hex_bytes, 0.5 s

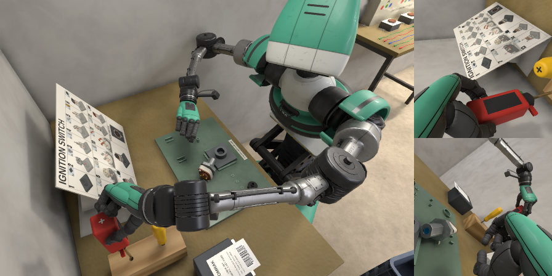R -61 634 554, -19 80 -57, 23 -53 -82, 2, tips 17 34 107, 18 59 108, 6 43 74, -10 40 66, -21 39 59. L -192 475 196, -67 64 -37, 46 -3 -89, 36, tips 15 -21 125, 23 -72 125, 6 -71 125, -10 -43 56, -22 -42 51. Base. Camera 745, 0 74 67, 100 0 0

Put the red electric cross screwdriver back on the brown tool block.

800800800800800800FAE8008008008008008008008008008008008008008008008697E386C800800800C94800800800800800800800800800800800800800800800800800800
